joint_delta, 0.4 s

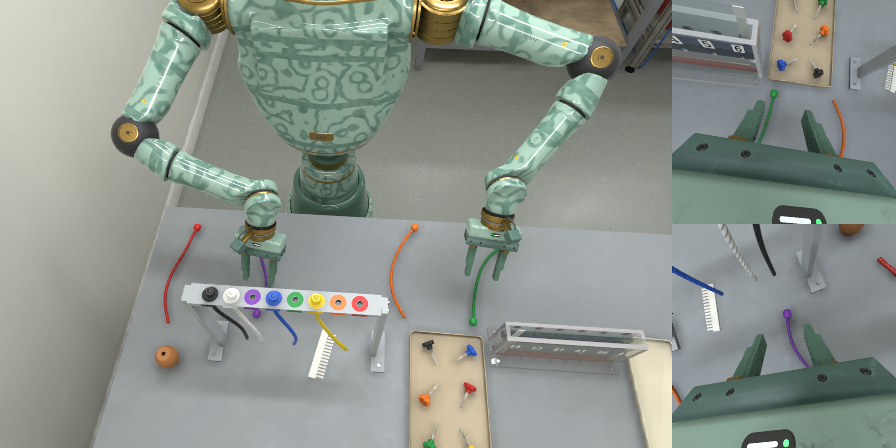R joints 64 30 -100 102 53 -88 -56, 464 -125 121, 50 -8 -86, -16 -99 0, 52. L joints 85 76 -124 112 34 -35 -100, 432 395 160, 58 -6 -82, -11 -99 0, 52. Torso joints 443. Base. Camera 887 95 1109, -51 -4 -86, -7 100 0

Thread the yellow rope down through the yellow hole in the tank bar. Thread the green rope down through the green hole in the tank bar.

R462454475371439598481500 L341396562333325583644500 B500500500
